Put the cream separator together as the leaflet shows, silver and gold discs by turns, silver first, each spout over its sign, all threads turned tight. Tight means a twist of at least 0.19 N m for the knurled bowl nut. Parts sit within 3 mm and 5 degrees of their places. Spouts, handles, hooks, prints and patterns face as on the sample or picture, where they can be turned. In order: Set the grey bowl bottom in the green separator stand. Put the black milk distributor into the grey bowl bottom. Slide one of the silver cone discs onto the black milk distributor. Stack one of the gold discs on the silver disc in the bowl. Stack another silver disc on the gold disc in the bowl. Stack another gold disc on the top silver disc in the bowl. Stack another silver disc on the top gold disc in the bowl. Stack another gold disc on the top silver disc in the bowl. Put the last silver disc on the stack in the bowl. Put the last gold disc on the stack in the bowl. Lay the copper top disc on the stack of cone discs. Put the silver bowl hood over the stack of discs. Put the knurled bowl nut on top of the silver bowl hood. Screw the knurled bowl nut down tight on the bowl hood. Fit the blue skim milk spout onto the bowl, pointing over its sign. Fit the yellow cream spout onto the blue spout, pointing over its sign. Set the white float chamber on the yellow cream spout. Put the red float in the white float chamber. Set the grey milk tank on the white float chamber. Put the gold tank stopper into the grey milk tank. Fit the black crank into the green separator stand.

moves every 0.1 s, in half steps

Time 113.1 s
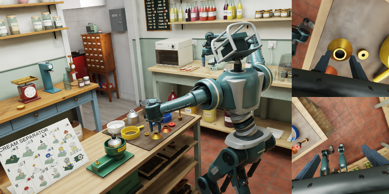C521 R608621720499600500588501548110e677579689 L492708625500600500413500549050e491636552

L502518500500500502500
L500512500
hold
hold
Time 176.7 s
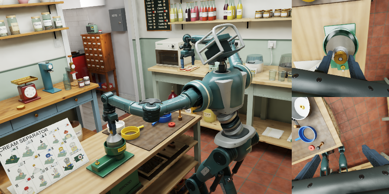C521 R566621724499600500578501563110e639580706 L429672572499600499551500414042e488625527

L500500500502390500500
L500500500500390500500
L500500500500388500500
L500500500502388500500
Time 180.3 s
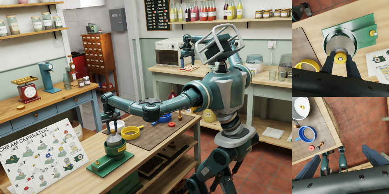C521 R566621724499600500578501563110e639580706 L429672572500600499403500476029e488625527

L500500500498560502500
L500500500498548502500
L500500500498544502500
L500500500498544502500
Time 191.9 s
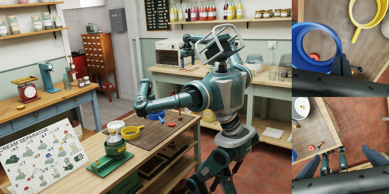C521 R566621724499600500578501563110e639580706 L481679653499600500420499560002e474641580

L467484442500464498500
L467484442498464500500
L467484442498462500500
L467484440500462500500
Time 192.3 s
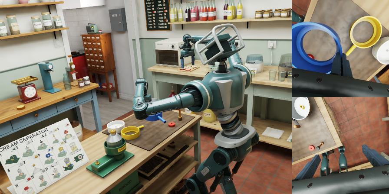C521 R566621724499600500578501563110e639580706 L474676641500600500406500535002e474639568

L465482440500464500500
L465482440500464500500
L467484440498464500500
L467484442498464500500
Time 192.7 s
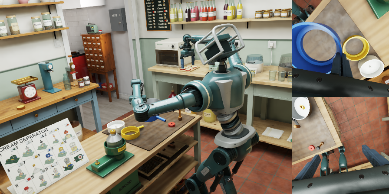C521 R566621724499600500578501563110e639580706 L467672627499600501400499508002e475636555

L467484442500464500500
L465484440500462500500
L465484440500462500500
L467484440500464498500
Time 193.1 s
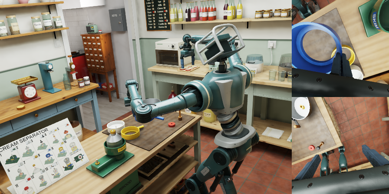C521 R566621724499600500578501563110e639580706 L459669615499600500402499479002e478633544

L467484442500464500500
L467482442498464500500
L467482440498464500500
L465482440500464500500
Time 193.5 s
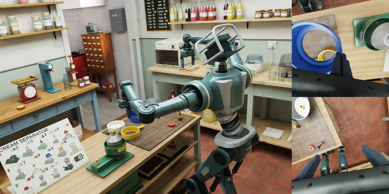C521 R566621724499600500578501563110e639580706 L452665602499600500411499454002e482630536

L465484440500462500500
L467484442500462500500
L467484442500464500500
L467484440500464500500
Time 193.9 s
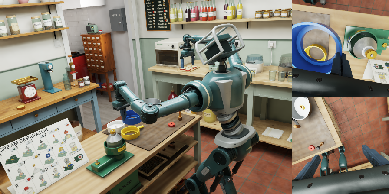C521 R566621724499600500578501563110e639580706 L445661589499600500428499431002e486627530

L467484440500464500500
L465486440500462500500
L465488440500462500500
L467488440500464500500
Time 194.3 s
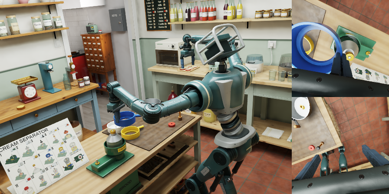C521 R566621724499600500578501563110e639580706 L438659577499600500447499415002e489626526

L467488442500464500500
L467490442498464500500
L469496444498466500500
L471500448500468500500
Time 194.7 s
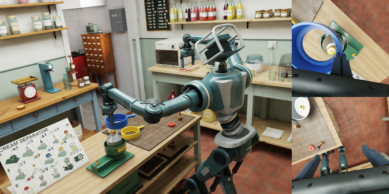C521 R566621724499600500578501563110e639580706 L430657563500600499475499403002e490625524

L476508459500478500500
L484514473
L491512485
L496504494500500502500
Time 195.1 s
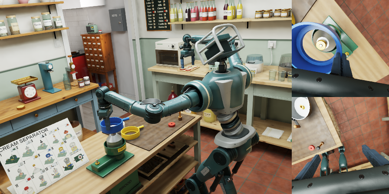C521 R566621724499600500578501563110e639580706 L426659556500600499485499401002e490625524

L500500500
hold
hold
L504500500502498498500
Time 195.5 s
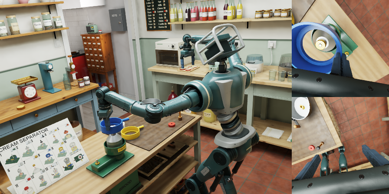C521 R566621724499600500578501563110e639580706 L426659556499600499485499401002e491625524

L506502502504494498500
L506516500
L502532500
L500548502500500498500
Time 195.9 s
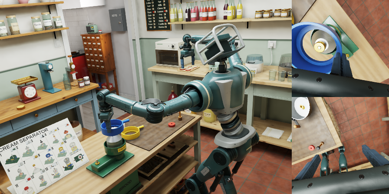C521 R566621724499600500578501563110e639580706 L427664557500600500488500401002e492624522

L500558500
L500558500
L500550500
L500544500
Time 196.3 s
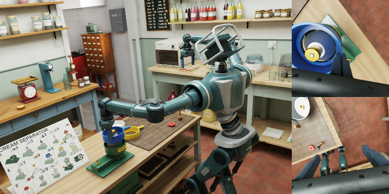C521 R566621724499600500578501563110e639580706 L427675557501600500488500401002e493623521

L500538500
L500530500
L500522500
L500516500
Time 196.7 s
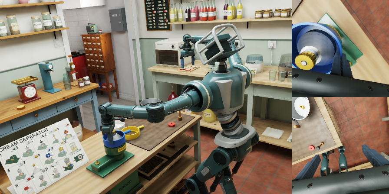C521 R566621724499600500578501563110e639580706 L427682556501600500488500401002e493623521

L500512500
L500508502
hold
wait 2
L500502500502500500513
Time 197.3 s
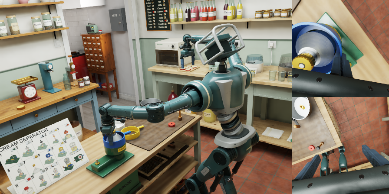C521 R566621724499600500578501563110e639580706 L427683557500600500488500401002e493623521

hold
L500502500500500500500
hold
L500494502
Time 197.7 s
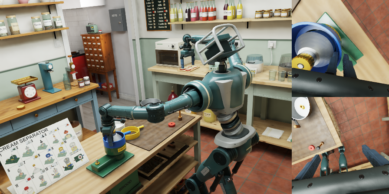C521 R566621724499600500578501563110e639580706 L427683556500600500488500401015e493623521

L500478502
L502456504
L504432508
L505424522
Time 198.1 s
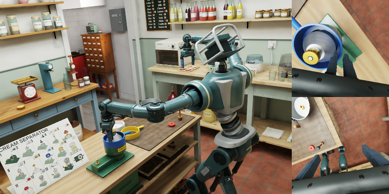C521 R566621724499600500578501563110e639580706 L427675557500600500488500401015e493623521

L513430549
L520448575500502500503
L525476592
L526504600
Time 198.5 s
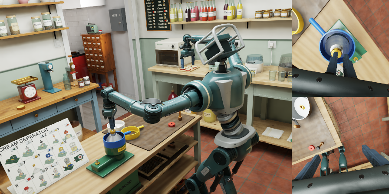C521 R566621724499600500578501563110e639580706 L431664572500600500487500401015e488626526

L526526600500502498500
L524536600
L524542598e471520544
L525548594e475516545
